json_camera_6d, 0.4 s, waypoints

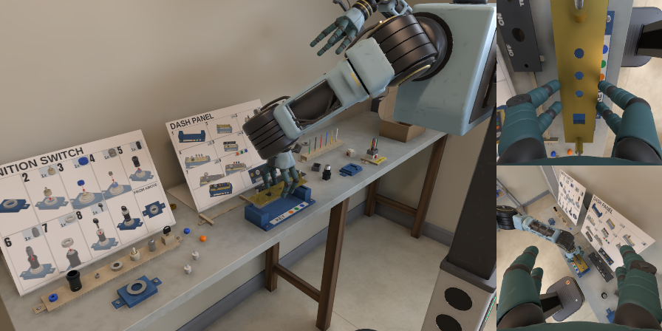R 233 -356 1064, -71 71 4, -21 -26 94, 112, tips 19 -66 131, 19 66 131, -19 66 131, -19 -66 131. L 98 71 1124, -1 90 43, 68 32 -66, 51, tips 19 33 131, 19 -34 131, -19 -34 131, -19 33 131. Base. Camera 1454, 1 -90 -44
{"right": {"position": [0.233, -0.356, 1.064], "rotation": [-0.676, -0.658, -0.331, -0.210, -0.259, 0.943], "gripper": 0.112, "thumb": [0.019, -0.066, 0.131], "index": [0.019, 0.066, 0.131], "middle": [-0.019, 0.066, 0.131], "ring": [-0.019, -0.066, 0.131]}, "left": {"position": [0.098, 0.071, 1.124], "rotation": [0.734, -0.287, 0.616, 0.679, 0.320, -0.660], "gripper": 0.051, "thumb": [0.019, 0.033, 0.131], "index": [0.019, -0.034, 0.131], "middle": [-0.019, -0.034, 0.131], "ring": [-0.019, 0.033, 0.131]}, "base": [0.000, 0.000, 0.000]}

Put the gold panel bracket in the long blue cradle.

{"right": {"position": [0.233, -0.356, 1.064], "rotation": [-0.676, -0.657, -0.332, -0.210, -0.260, 0.942], "gripper": 0.112, "thumb": [0.019, -0.066, 0.131], "index": [0.019, 0.066, 0.131], "middle": [-0.019, 0.066, 0.131], "ring": [-0.019, -0.066, 0.131]}, "left": {"position": [0.101, 0.087, 1.131], "rotation": [0.734, -0.290, 0.614, 0.679, 0.323, -0.659], "gripper": 0.036, "thumb": [0.019, 0.021, 0.129], "index": [0.019, -0.015, 0.127], "middle": [-0.019, -0.015, 0.127], "ring": [-0.019, 0.015, 0.127]}, "base": [0.000, 0.000, 0.000]}
